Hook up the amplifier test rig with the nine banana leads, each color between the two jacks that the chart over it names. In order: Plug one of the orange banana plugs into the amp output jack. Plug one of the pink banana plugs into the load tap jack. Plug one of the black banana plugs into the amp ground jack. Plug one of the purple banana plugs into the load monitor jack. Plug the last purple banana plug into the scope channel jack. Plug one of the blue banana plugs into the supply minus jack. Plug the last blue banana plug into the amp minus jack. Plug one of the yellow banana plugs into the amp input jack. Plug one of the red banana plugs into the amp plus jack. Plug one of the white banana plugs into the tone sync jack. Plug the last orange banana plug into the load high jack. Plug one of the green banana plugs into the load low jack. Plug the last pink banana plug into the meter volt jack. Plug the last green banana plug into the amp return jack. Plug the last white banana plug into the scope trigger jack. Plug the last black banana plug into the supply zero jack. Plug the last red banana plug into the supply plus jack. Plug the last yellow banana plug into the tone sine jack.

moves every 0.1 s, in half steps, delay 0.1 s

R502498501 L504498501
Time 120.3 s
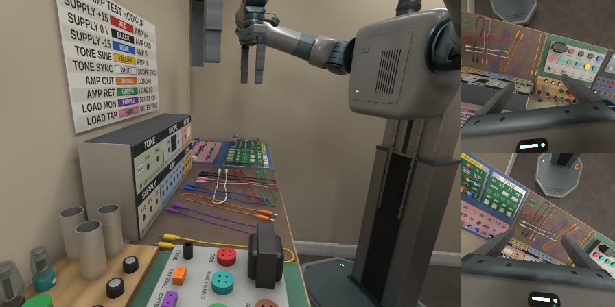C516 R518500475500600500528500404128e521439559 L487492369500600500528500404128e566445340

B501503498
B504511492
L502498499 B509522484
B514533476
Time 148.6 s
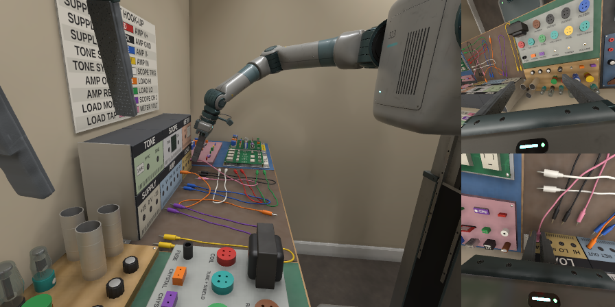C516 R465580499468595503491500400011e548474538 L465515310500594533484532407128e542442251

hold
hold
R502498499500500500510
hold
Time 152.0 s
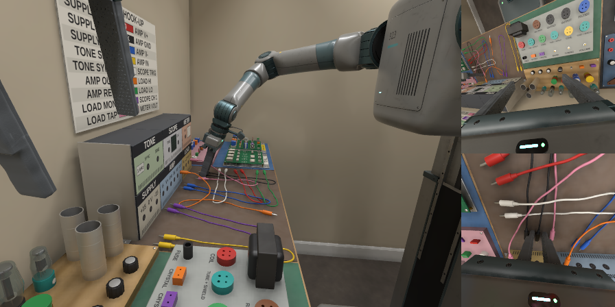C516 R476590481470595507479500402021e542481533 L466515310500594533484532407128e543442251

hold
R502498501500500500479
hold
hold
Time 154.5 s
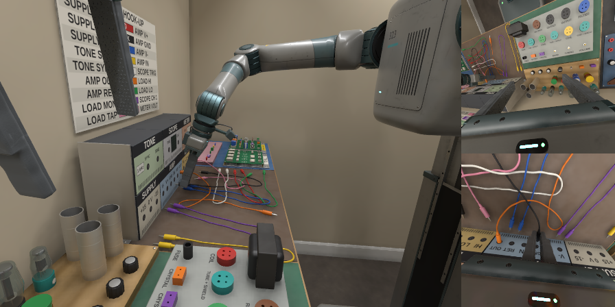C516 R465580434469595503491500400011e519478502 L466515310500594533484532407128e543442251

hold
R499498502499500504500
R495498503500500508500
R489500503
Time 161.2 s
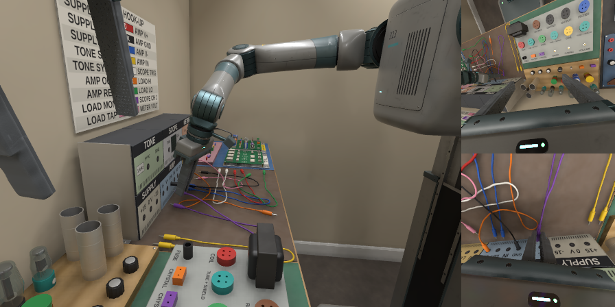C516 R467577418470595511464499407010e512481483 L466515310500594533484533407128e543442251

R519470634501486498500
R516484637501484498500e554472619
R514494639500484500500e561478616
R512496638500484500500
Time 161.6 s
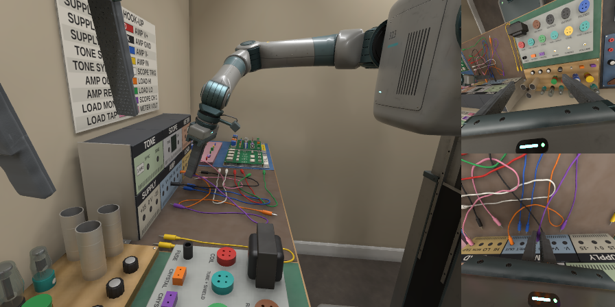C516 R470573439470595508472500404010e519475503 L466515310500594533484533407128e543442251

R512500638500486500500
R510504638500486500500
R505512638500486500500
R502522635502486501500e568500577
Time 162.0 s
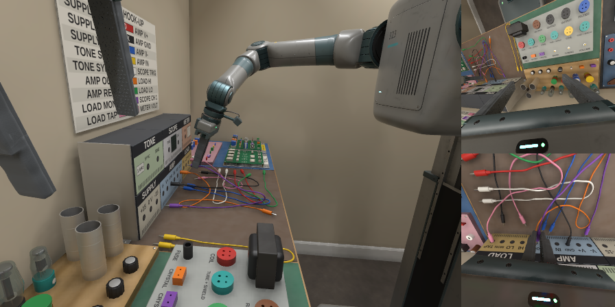C516 R472573462469595506481500402010e531472521 L466515310500594533484533407128e543442251

R499530632502486501500
R497532617502488501500
R496528598500490500500
R493520571
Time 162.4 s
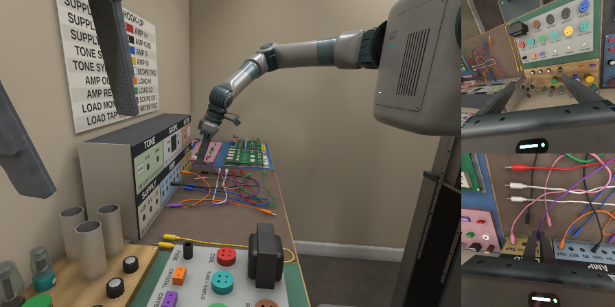C516 R471578482469595504488500401010e543472533 L466515310500594533484533407128e543442251

R492512545500496500500
R494504523
R497502512502498501500
hold
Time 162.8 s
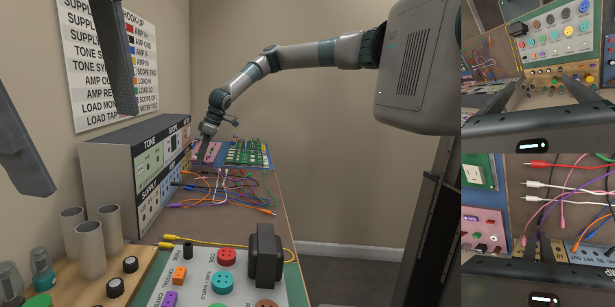C516 R470580490469595503491500400010e547474537 L466515310500594533484532407128e543442251

hold
hold
hold
hold
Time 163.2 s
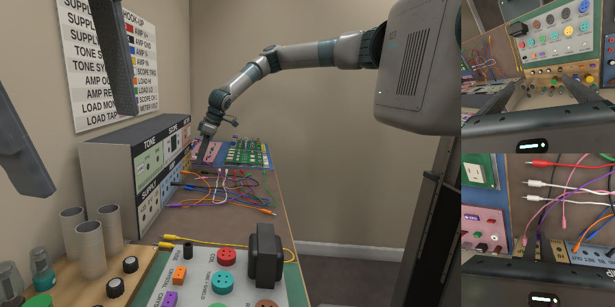C516 R470580490469595503491500400010e547474537 L466515310500594533484532407128e543442251

hold
hold
hold
R498498499498500499500
R496498501499500498500
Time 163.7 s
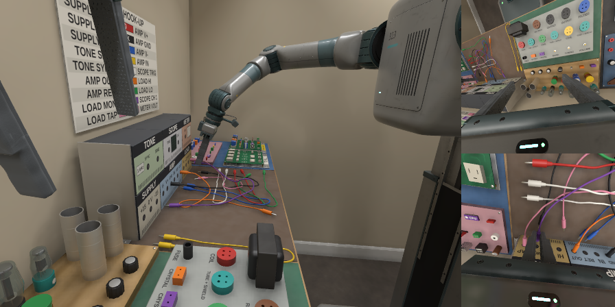C516 R470580490469595503491500400010e547474537 L466515310500594533484532407128e543442251

R487496501
R483496502
R479496502
R477498502
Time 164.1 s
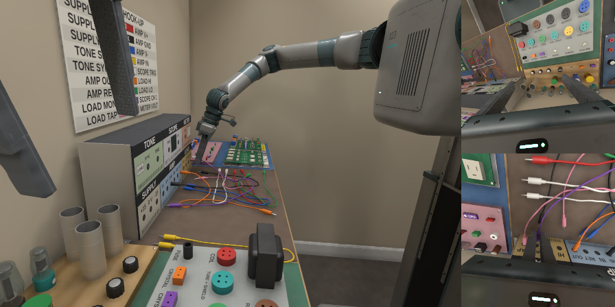C516 R468580490470595503491500400010e546474536 L466515310500594533484532407128e543442251

R473498501
R470498502
R470498502
R470498502
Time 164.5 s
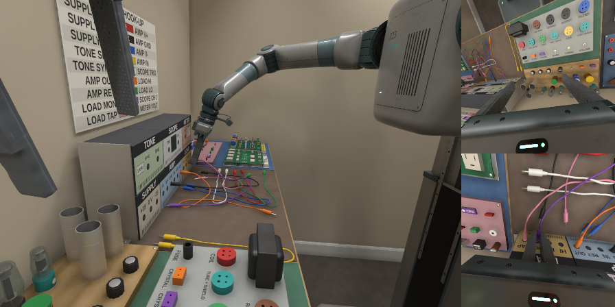C516 R465580491471596503491500400010e543474534 L466515310500594533484532407128e543442251

R477498502
R479498502
R491498502e497496497
R504498501
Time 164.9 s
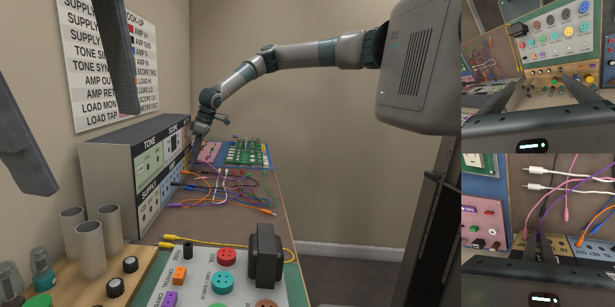C516 R464580491473596502491500400010e542474533 L466515310500594533483532407128e542442252

R506498502
hold
hold
hold
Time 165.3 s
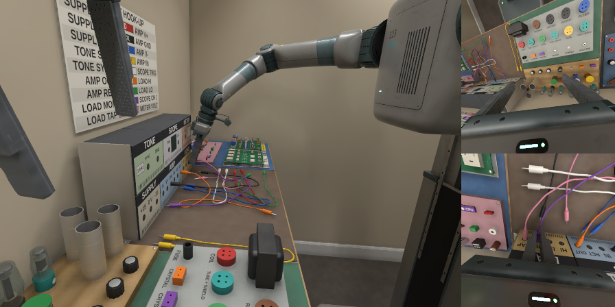C516 R464580491471596503491500400010e543473534 L465515310500594533484532407128e542442251

hold
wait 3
R504496499
hold
hold
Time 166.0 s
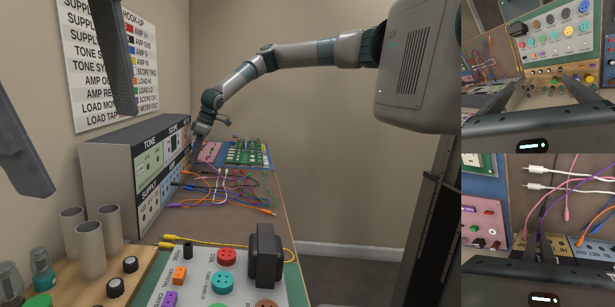C516 R464580491470595503491500400010e543473534 L465515310500594533484532407128e543442251

R506496500500500500510
hold
hold
hold
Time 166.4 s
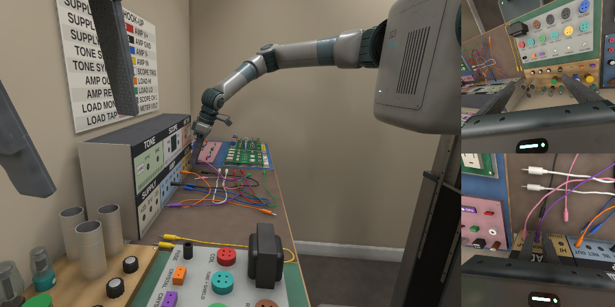C516 R464580490470595503491500400020e543473534 L466515310500594533484532407128e543442251

R502496501
R507480498
R513460489
R516454463500496500500
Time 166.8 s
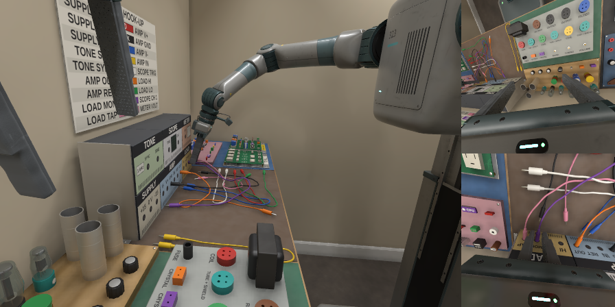C516 R465579490470595503491500400020e544473534 L465515310500594533484532407128e543442251

R515460430500494500500
R512474397500492500500
R507486377500492500500
R506494367500490500500e435502434
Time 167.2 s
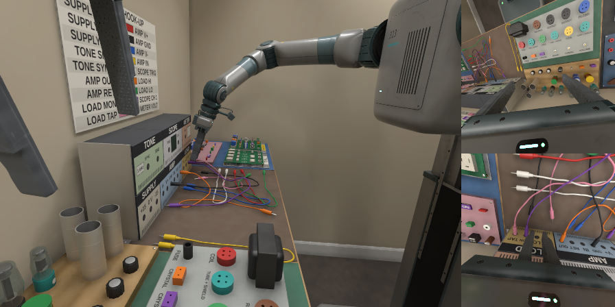C516 R466573479470595502494500400020e542470533 L466515310500594533484532407128e543442251

R504498364499490502500e433504426
R506496365499490502500e433502419
R506498365499490502500
R506498365500490500500
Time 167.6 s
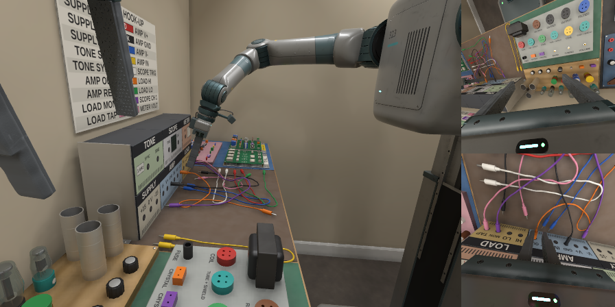C516 R466572457469595500499500400020e532470522 L465515310500594533484532407128e543442251

R506498365500490500500
R504498364498490499500
R505498369498490501500
R505498383498490501500e457508414
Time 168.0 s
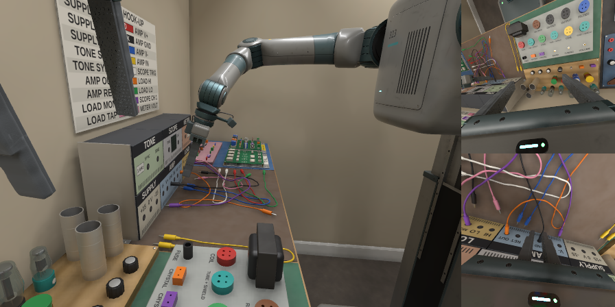C516 R467572435470595499505500400020e522472508 L465515310500594533484532407128e543442251

R506500404499492502500
R504498433
R502498457500496500500
R501498480
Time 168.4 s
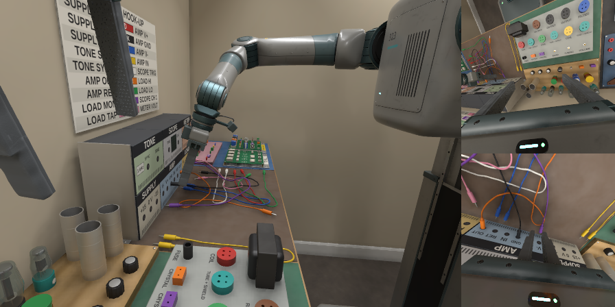C516 R467573420469595497509500400020e515473495 L465515310500594533484533407128e543442251

R503500490
hold
R502498499
hold
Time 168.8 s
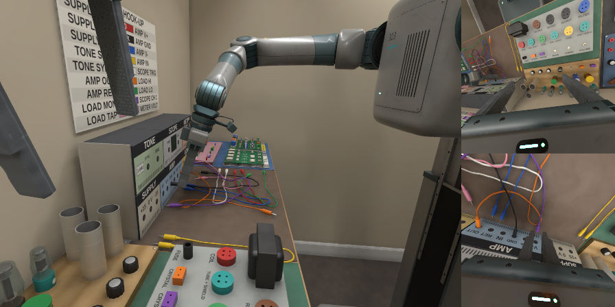C516 R467573418469595497510500400020e514473492 L466515310500594533484532407128e543442251

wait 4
R501498504
hold
hold
hold
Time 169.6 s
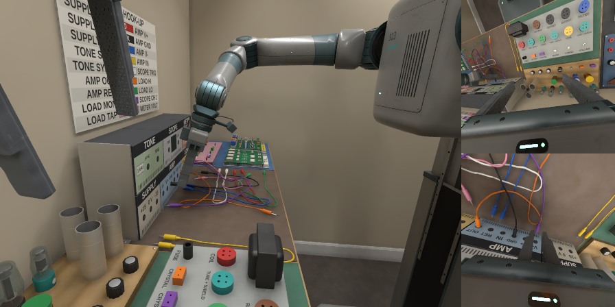C516 R466573418469595497510500401020e514473492 L466515310500594533484533407128e543442251

R496518501499502502500
R489538501499506502500
R483560502500508500500
R477568500500508500500
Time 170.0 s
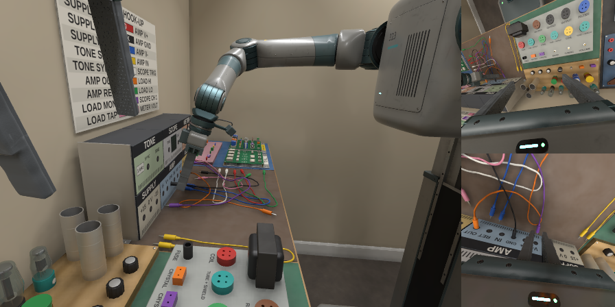C516 R465576418469595497508500400020e514475492 L466515310500594533484533407128e543442251

R480566497
R485556494
R492534485
R499518475
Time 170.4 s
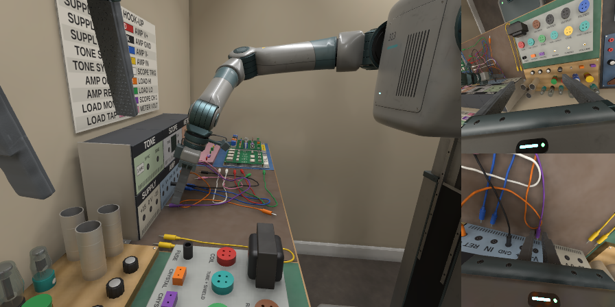C516 R462587417469595498505500400020e513482488 L465515310500594533484533407128e543442251

R501510473
R502512484
R504512493
R502510499
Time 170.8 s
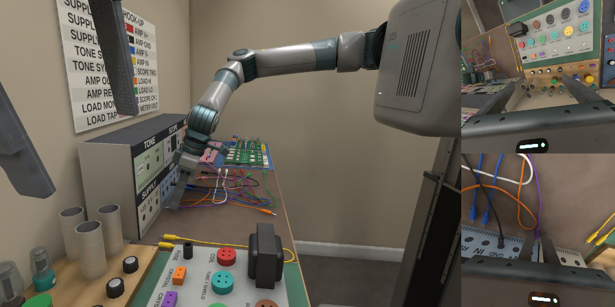C516 R461589413469595499506500400021e512485484 L466515310500594533484533407128e543442251

hold
hold
hold
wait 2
R502500501500502500480
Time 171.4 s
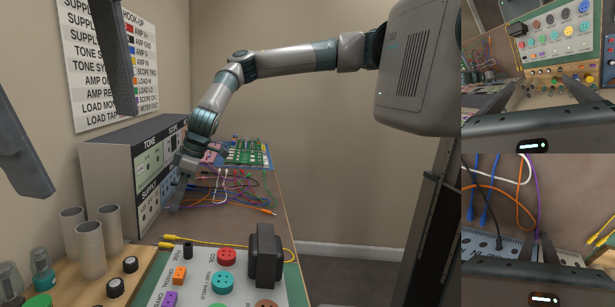C516 R461590413469595498506500400020e512486484 L466515310500594533484533407128e543442251

hold
hold
hold
R503496503
R511480505
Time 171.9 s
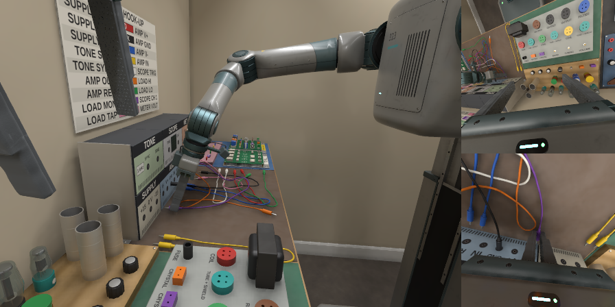C516 R461590413469595499505500400011e512486483 L466515310500594533484533407128e543442251

R520458510
R524432534500502500500
R527418561500504500500
R521410591500508500500
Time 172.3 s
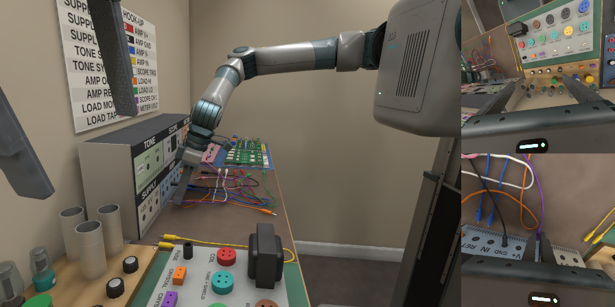C516 R464583415469595499504500400011e513482486 L465515310500594533484533407128e543442251

R516412606498510499500e534434594
R512414613498510499500
R510414615501510498500
R511414617501510498500
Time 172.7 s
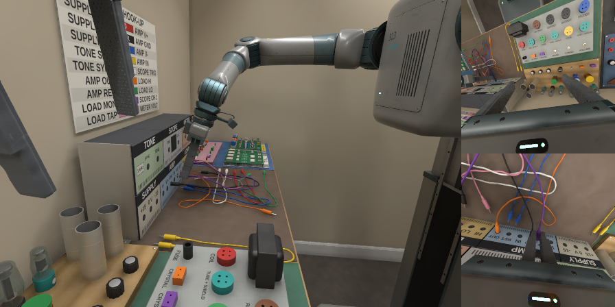C516 R467569432468595500499499400011e518472502 L466515310500594533484533407128e543442251

R510414615501512498500
R508424606500510500500
R504434590500508500500
R500454566500506500500
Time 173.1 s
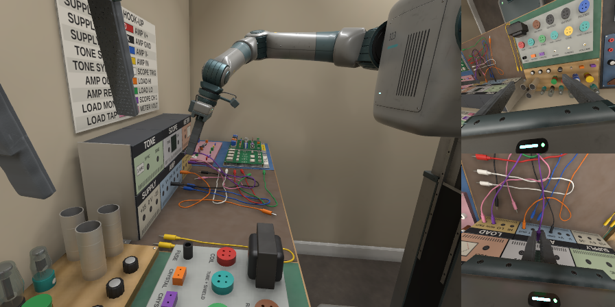C516 R468556450469595501494499400011e528463517 L466515310500594533484533407128e543442251

R492468543
R494484523
R493492511
hold
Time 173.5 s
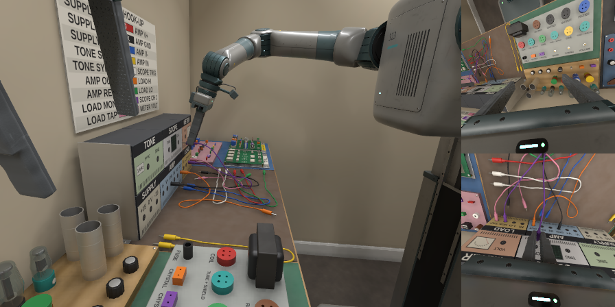C516 R467551457469595502492499400011e533460523 L466515310500594533484533407128e543442251

hold
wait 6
R499498502
R496498501
R489498503e492496490
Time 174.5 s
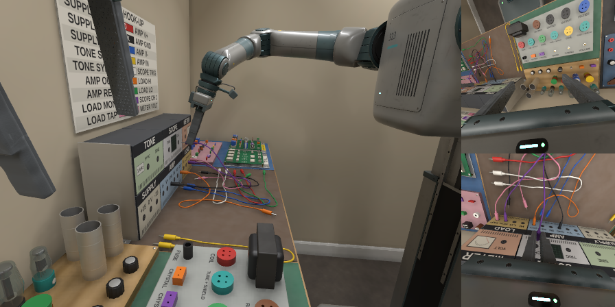C516 R467551457469595502491500400011e533459523 L466515310500594533484532407128e543442251

R482498503
R476496504
R474496503
R472498503
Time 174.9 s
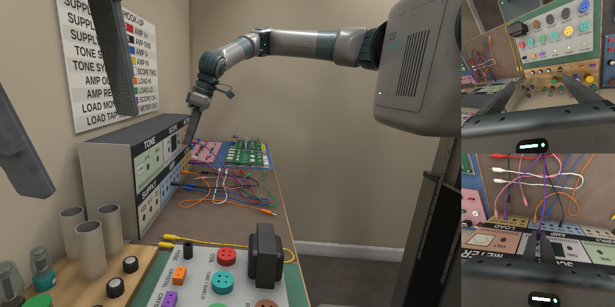C516 R464551457469595502492500400011e532459521 L466515310500594533484532407128e543442251

R470498502501500502500
R468498504
R468498504
hold
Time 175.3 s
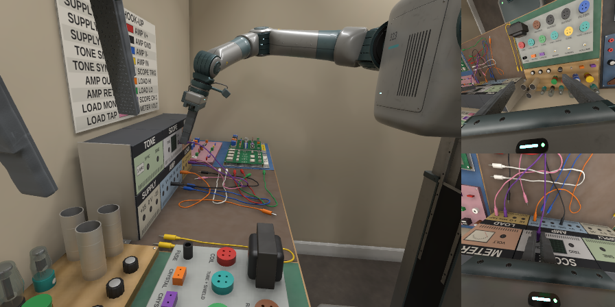C516 R461551458470596503491500400011e531459519 L466515310500594533484532407128e543442251

hold
R491498502
R504498501
R506498502
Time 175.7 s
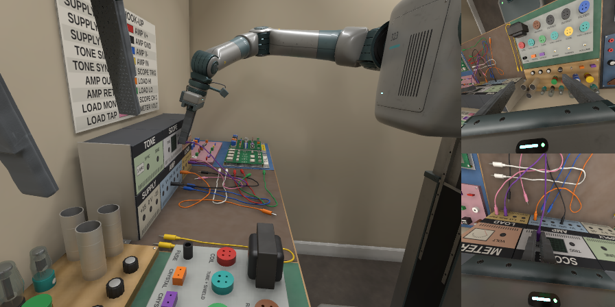C516 R460551458471596503491501400011e530459519 L466515310500594533484532407128e542442252

hold
hold
hold
hold
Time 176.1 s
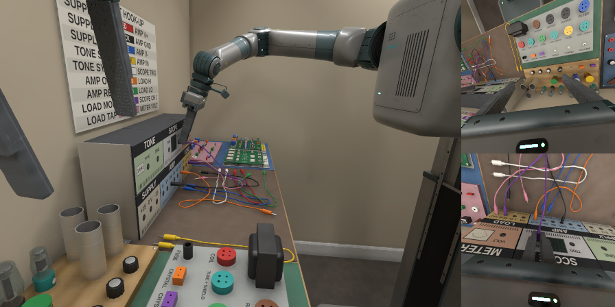C516 R460551458469595503491500400011e531459520 L465515310500594533484532407128e543442251

hold
R504498499498500499510
hold
hold
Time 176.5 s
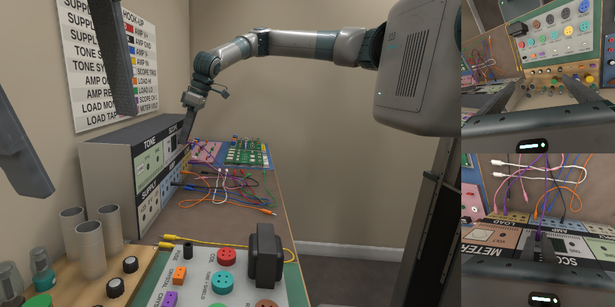C516 R460551458469595503491500400021e531459520 L465515310500594533484532407128e543442251

hold
R506488502
R512470501
R528456489500506500500
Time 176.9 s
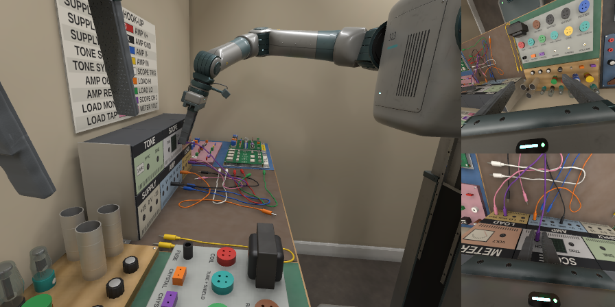C516 R461551458469595502491500400021e531459520 L466515310500594533484533407128e543442251

R551456473500518500500
R570472451500528500500
R578494436500536500500e469486454
R567528438500536500500e460504443
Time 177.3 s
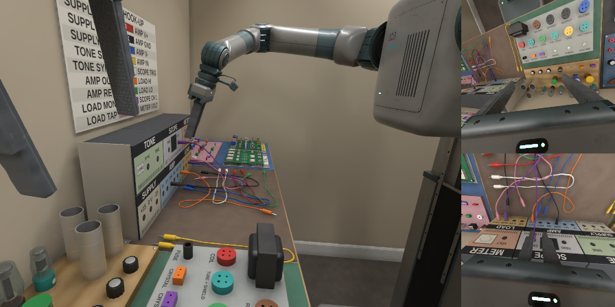C516 R468544453469595505482499402021e531455520 L466515310500594533484532407128e543442251

R539566455500530500500
R513596477500520500500
R491612493500512500500
R483610502
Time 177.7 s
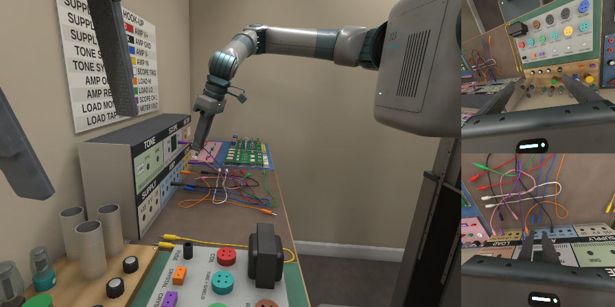C516 R474555445470595511466500406021e525458512 L466515310500594533484533407128e543443251

R482596503500504500500
R486572505
R491546502
R496526501
